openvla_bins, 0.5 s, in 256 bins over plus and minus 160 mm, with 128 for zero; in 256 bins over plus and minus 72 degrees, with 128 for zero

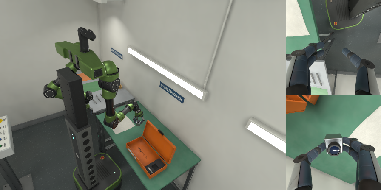R -45 289 1877, -6 82 57, -98 -16 13, 38, tips 0 -26 144, 12 29 146, -12 29 146. L -577 204 1862, 9 78 62, -91 32 -27, 46, tips 0 32 145, 12 -31 147, -12 -31 147. Base. Camera 2225, 7 -82 -56

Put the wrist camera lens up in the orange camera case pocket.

128 176 57 126 144 139 46 128 128 128 128 128 128 128 128 128 128 128 128 128 128 128 92 128 128 128 128 128 128 128 128 128 128 128 128
